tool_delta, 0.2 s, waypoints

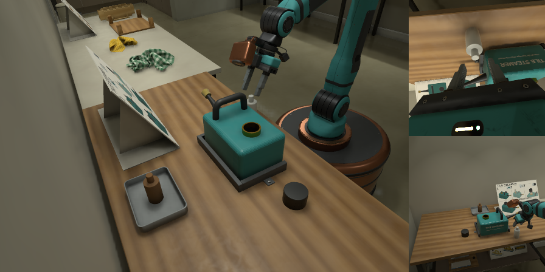R 119 466 832, -39 88 -29, 60 0 -80, 50. Camera 583, -5 62 79, 100 9 0

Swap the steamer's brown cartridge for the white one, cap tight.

R511500520
